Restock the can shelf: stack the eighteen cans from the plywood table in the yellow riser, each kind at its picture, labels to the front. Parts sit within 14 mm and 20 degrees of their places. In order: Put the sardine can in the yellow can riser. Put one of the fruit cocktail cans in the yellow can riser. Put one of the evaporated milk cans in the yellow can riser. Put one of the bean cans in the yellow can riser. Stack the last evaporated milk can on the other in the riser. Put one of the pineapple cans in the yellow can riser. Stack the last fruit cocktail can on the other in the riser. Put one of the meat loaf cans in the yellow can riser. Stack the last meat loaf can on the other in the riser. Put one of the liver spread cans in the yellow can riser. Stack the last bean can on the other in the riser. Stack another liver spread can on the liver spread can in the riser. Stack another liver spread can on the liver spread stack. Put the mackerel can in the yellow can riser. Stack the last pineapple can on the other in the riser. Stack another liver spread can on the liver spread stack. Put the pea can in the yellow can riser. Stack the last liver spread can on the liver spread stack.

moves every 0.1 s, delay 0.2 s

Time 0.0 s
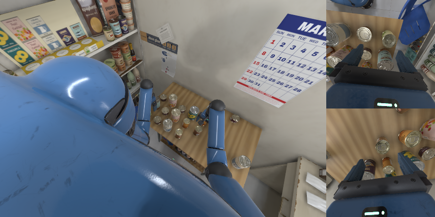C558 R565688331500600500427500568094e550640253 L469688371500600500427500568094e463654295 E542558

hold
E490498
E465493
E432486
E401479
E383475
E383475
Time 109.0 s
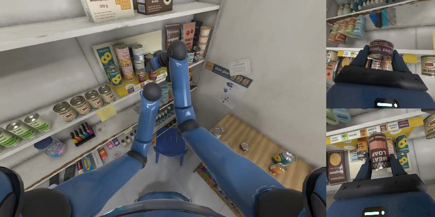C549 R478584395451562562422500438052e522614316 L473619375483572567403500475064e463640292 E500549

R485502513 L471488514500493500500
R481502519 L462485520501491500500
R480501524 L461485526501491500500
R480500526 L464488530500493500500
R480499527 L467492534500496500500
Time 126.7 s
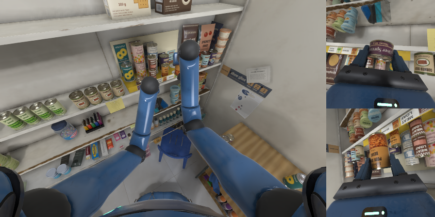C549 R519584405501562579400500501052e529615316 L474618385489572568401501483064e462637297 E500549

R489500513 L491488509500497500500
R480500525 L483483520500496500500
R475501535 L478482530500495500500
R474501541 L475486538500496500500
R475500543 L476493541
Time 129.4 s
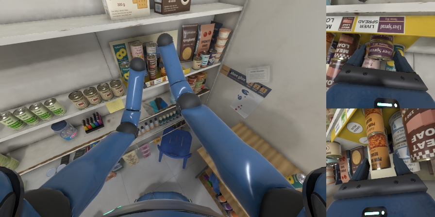C549 R497589441501561579400500501067e519586326 L454614418482572568403500475079e452620316 E500549

R501489472 L508489473
R503490465 L512487463
R506495460 L516488457
R512506459 L521494455499501500500
R519517461499501500500 L525503457499502500500
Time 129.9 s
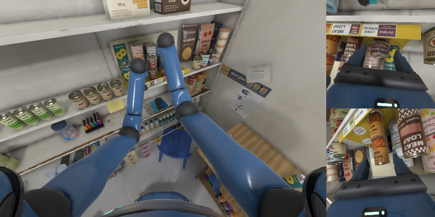C549 R497585432501561579400500501067e518597322 L456610409483571568403500475079e455624312 E500549

R523525461 L528515461499504500500
R524528461499502500527 L529524466500507500514
R524530461498503500500 L528532470500509500500
R523531460498504500500 L527537473499511500500
R522532460498505500500 L526540476499512500500
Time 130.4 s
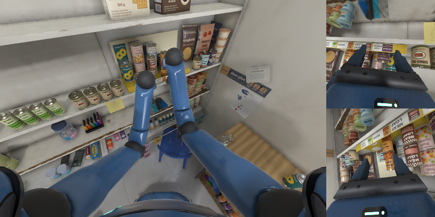C549 R507594408502562579400500502067e522619312 L470614384487572569402500482079e460636299 E500549

R523533461497505500500 L526541478500512500500
R524533462497506500500 L526542478500512500500
R524533462497506500500 L526542478500512500500
R523534462497506500500 L526542478500512500500
R523534462497506500500 L526541478500512500500
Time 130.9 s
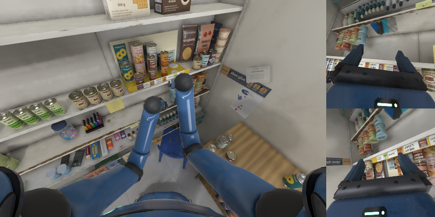C549 R519611386508565576401499511094e529638296 L485636371502572569400500503093e457649279 E500549

R523533461497506500500 L526541478500513499500
R523533461497506500500 L526542478500513499500
R523533462497506500500 L526542477500512500500
R523533462497506501500 L526541477500512500500
R523533462497506501500 L525541478500512500500
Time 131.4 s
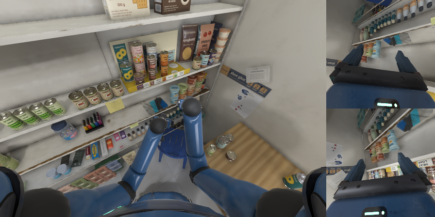C549 R530628367515568572402500520094e536652275 L498657360517572568403500524093e450656261 E500549

R522533462497506500500 L526542478500512500500
R522532462497506500500 L526542477500513500500
R522531463497506501500 L524540477500512500500
R520529466498505501500 L522536480500511500500
R516525471498504500500 L519530483500509499500
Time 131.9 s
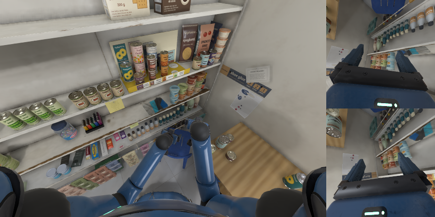C549 R544648343522572566405500532094e544659247 L513683346533572561412499548093e444658250 E500549

R511517480498503500500 L513521488499507499500
R507510488499502500500 L508513493499504500500
R503505495 L503506497500502500500
hold
L500500500
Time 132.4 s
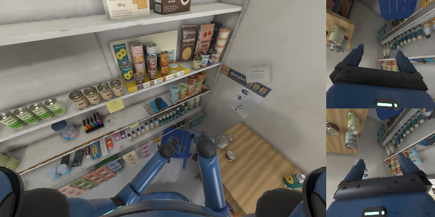C549 R551659330526574562408500539094e549658227 L521696338542572555420500560093e442659248 E500549

hold
hold
B499494494
B498485483
B497475471
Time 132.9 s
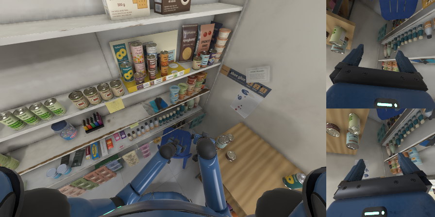C549 R551659329526574562408500539094e549657226 L522698338543572555421500561093e442659247 E500549

B496466461
B495459453
B494455448
B493454447
B493455448
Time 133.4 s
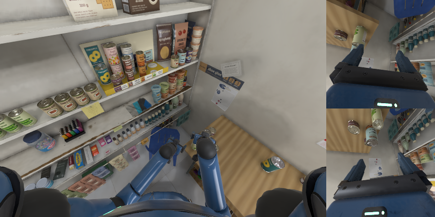C549 R551660329526574562408500539094e546657227 L522698337543572555421500561093e439658246 E500549

B494460453
B495466460
B496474469
B498484480
B499494492
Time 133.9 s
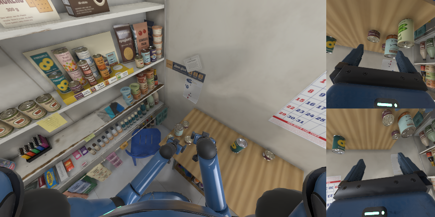C549 R551660329526574562408500539094e548657226 L522697338542572555421500561093e441659247 E500549

hold
hold
hold
hold
hold
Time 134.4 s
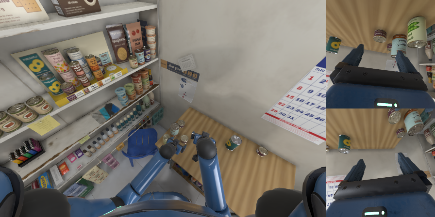C549 R552659329526574562408501539094e550657226 L523697337543572555421500561093e444659247 E500549

L505505504501500500500 B500500500
L507510509502500499500
L510518516503500497500
L515526522505500496500
L519531525506500496500
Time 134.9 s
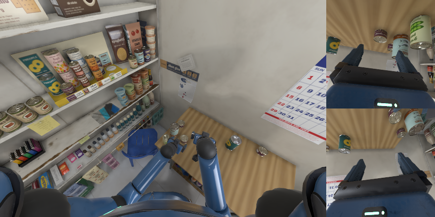C549 R551660329526574562408500539094e548657226 L523700340543571556421499561093e443658248 E500549

L521532526505500496500
L520530525503500497500
L517527522502500498500
L513521517
L509516513501500500500
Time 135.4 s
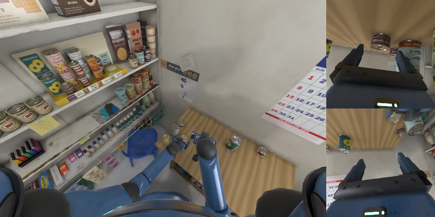C549 R551660329526574562408500539094e548657226 L535717354548562562421500561093e454656260 E500549

L506511509
L504507505
hold
hold
hold
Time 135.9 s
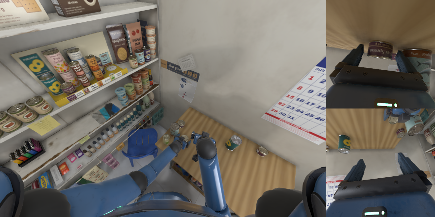C549 R551659329526574562408500539094e549657226 L539724359548561563421500561093e463651270 E500549

hold
hold
L500500500
L500501500
hold
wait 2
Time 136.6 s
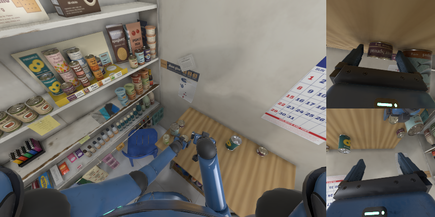C549 R551659329526574562408500539094e549657226 L539725359548561563421500561093e463651270 E500549

L499499500500500500462
hold
L500500500
hold
hold
hold
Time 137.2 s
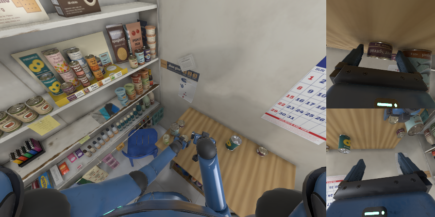C549 R551659329526574562408500539094e549657226 L539725359548561563421500561090e463651270 E500549

hold
hold
L500497500
L500491500
L499481500500499500500
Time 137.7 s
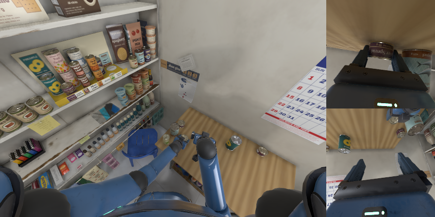C549 R551659329526574562408500539094e549657226 L539725359548562563421500561064e463651270 E500549

L497470499500498500500
L491461498501496499500
L481456496501493499500
L473454496502489499500
L470454496502487499500
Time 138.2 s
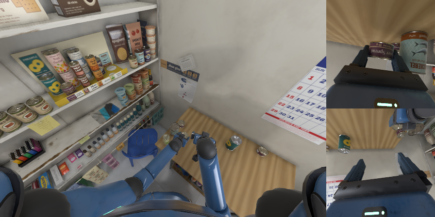C549 R551660329526574562408500539094e549657226 L536710358545561565418500557064e458654264 E500549

L468456495502486499500
L467457495502485499500
L467457495503485499500
L467456494503486500500
L467456494502486500500
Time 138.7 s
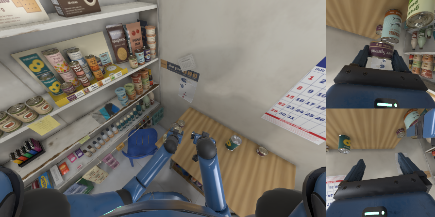C549 R551659329526574562408500539094e549657226 L519685356529558576406500535064e448658254 E500549

L467456494502486500500
L467456495503485500500
L466456494503485500500
L466456494502486500500
L467456494502486500500
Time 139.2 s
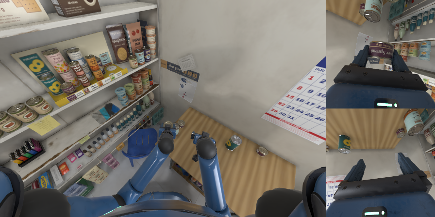C549 R552659329526574562408500539094e549657226 L501661352508555583400500510064e445658250 E500549

R496502502500501500500 L467456494503485501500
R490505506500502500500 L466455494503485501500
R481511512501504500500 L467455494502486501500
R470518519501507500500 L467456494502486501500
R462522524501509500500 L466456494502485501500
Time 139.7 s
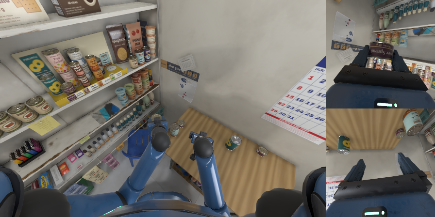C549 R549661331527574561408500540094e549658228 L484640349488552585401500486064e447658253 E500549

R459523526500509500500 L466456493502485501500
R459524526500509500500 L468458493502486501500
R459524525501509500500 L472463494502488501500
R460523525501509500500 L479471496502491501500
R460523525501509500500 L487480497501494501500
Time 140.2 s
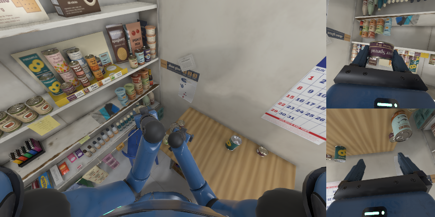C549 R528674345539573556417500556094e544659245 L464614344464549580409500459064e457654264 E500549

R462522523501508500500 L492489498501496501500
R466520520500507500500
R473515516500506500500 L499498500
R482510510500503501500
R491505505500501501500
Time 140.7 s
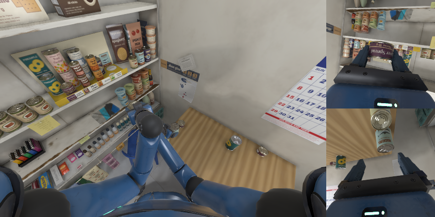C549 R509685357548572551427500568094e529654264 L459607343457547577413500451064e461651270 E500549

hold
R500500500
hold
hold
R502502502502500498500 L500500500
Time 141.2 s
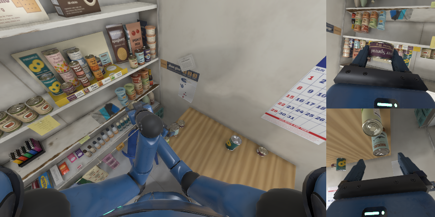C549 R504688360549572549429500570094e524652268 L459607344457547577413500452064e461651271 E500549

R506506505504500496500
R510511509506499494500
R513514513509499492500
R515516514510499491500
R515517515509499492500
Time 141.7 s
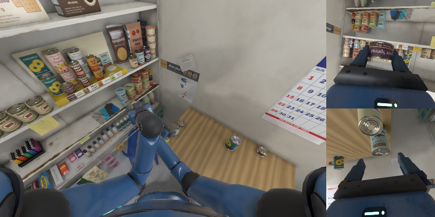C549 R507691363554565554429500570094e525652268 L459607344457547577413500452064e461651271 E500549

R516520517506499494500
R517523518504500496500
R514520515
R511516511
R507510507
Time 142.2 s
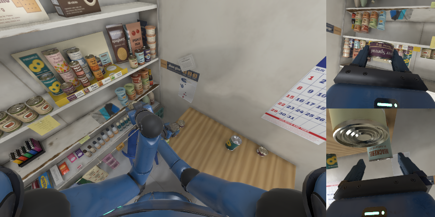C549 R517703372560550562428500570094e524650272 L459607344457547577413500452064e461651271 E500549

R504506504
R501502502501499500500
hold
R501500499500500500500
hold
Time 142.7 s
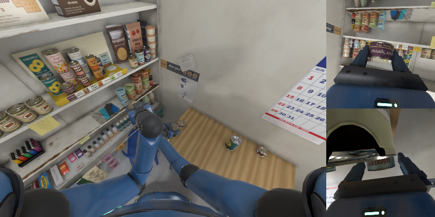C549 R519707375560550563428500569094e524649276 L459607344457547577413500452064e461651271 E500549

R500500500500500500471
hold
hold
hold
hold
hold
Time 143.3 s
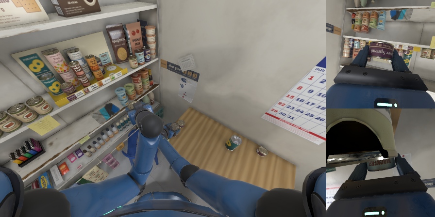C549 R519707375560550563428500569078e524649275 L459607344457547577413500452064e461651271 E500549

R500498499
R500494499 L502500500
R500487500 L504500501
R501475501500499500500 L506500501500501500500
R503466501500498500500 L509501501
R509457503501494500500 L513502502500502500500
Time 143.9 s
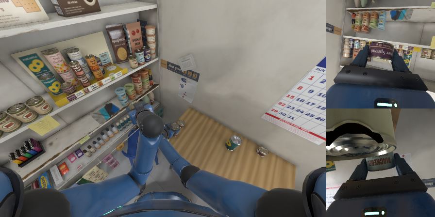C549 R519706375560550562428500569074e525650274 L459607344457547577413500451064e462651270 E500549

R515452506501490499500 L516503503500502500500
R520452507501486499500 L519504504500502500500
R522453508501484499500 L522504505500502500500
R523453509501484499500 L522505505500503499500
R522453509501484500500 L521505505
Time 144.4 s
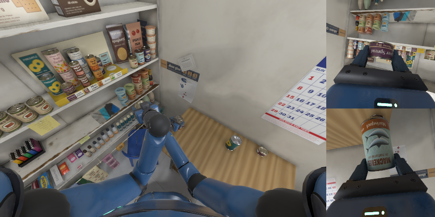C549 R525683378549551570418500557074e533654265 L467609346459547578411500454064e464651270 E500549

R521454509501484500500 L521504506500502500500
R521454508501484499500 L521504506499503500500
R522453508501484499500 L522505505499503500500
R522453508501483499500 L521505505500502500500
R522454508501483499500 L521504505500502500500
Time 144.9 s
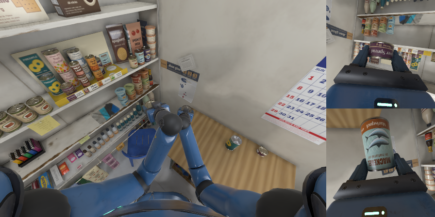C549 R537659382525551582404499529074e541656261 L479612349463548580409500458064e468649271 E500549

R522454507501484500500 L520504505500503500500
R521454507501484500500 L518504504
R520455507501484499500 L515503504500502499500
R521454506501484499500 L513502503
R521455506501484500500 L511502502500502500500
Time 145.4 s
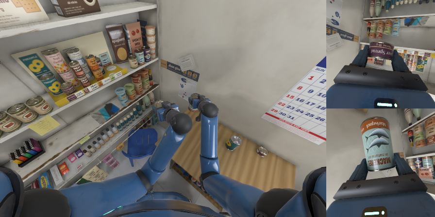C549 R550634387497551586400499497074e548653273 L490615352466548581408499462064e471648271 E500549

R519460505501486500500 L509501501
R515467504500488500500 L507501501
R510477502500492500500 L504500500
R506484501501495500500 L502500500
R502491499
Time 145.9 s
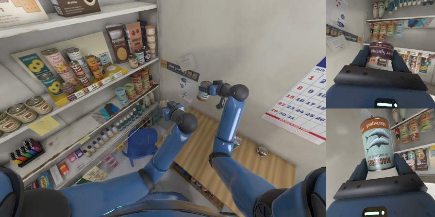C549 R560612390474551582405500470074e560642291 L496616354468549582407500464064e473647271 E500549

hold
hold
L500499498
hold
L500499499
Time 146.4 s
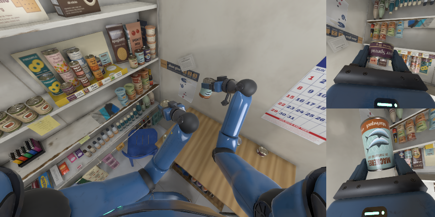C549 R562608390470550581406500465074e564640293 L497617354468549582407500464064e473646271 E500549

R499498499
hold
L499498498
hold
hold
hold
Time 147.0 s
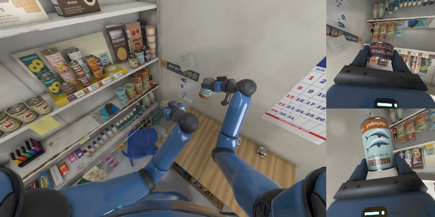C549 R562609390470550581406500465074e563640293 L497616354468549582407500464064e474646271 E500549

R499496499 L500497499
R499490499e500491500 L500491499e500491500
R500482498e500483499 L500483499e499483500
R500479498e500480499 L500481498e499480499
R499483498e500484499 L499484498e499484499
R499489498e500491499 L499490499e499491500
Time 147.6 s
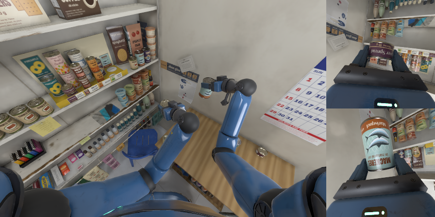C549 R562608390470550581406500465074e563640293 L497616354468549582407500464064e474646271 E500549

hold
hold
hold
L500499499
hold
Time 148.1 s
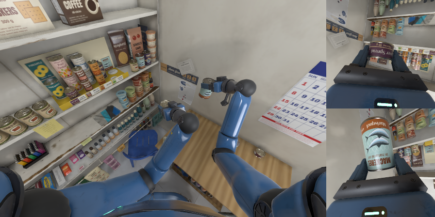C549 R562609390470550581406500465074e563640293 L497617354468549582407500464064e473646271 E500549

B502503503
B506512509
B511523516
R494499502 B515533523
B519541530
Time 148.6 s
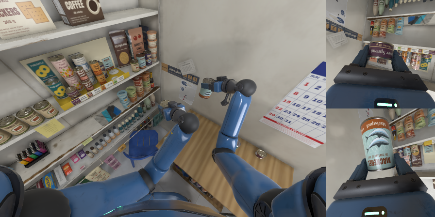C549 R561608390470550581406500465074e561640294 L497616354468548582407499464064e472646272 E500549

B523549535
B525555539
B526558541
B525558542
B525557542
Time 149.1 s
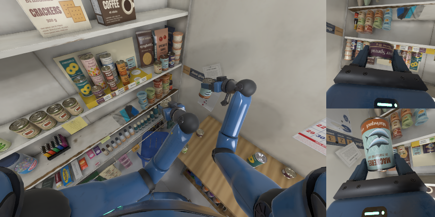C549 R562609390470550581406500465074e563640293 L497617354468549581407500464064e473646271 E500549

B524555541
B523550537
B520544532
B517536526
B513527520
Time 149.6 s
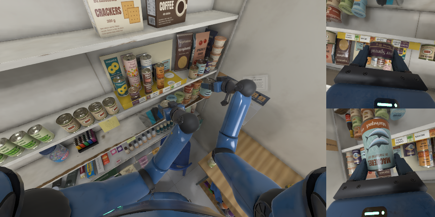C549 R562609390470550581406500465074e564640293 L497617354469549581407500464064e474646271 E500549

B508516513
B503506505
hold
hold
hold
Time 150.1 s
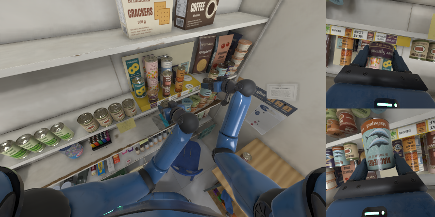C549 R562609390470551581406500465074e565640292 L498617354469549581407500464064e475646270 E500549

hold
hold
R498493505500497500500 L494498501499499499500 B500500500
R503488511500494500500 L495495501498498499500
R506485521501492500500 L495491503496496498500
